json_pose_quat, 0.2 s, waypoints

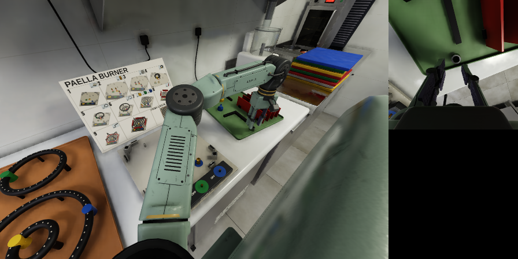R 426 -593 60, -1 1 -100, -50 -87 -1, 36. Base. Head -40 43. Camera 219 -54 488, 56 -47 -68, -64 -76 0
{"arm": {"position": [0.426, -0.593, 0.060], "rotation": [0.006, -0.966, 0.259, 0.004], "gripper": 0.036}, "base": [0.000, 0.000, 0.000], "head": [-0.701, 0.750]}

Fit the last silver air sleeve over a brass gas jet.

{"arm": {"position": [0.427, -0.603, 0.059], "rotation": [0.002, -0.966, 0.258, -0.001]}}
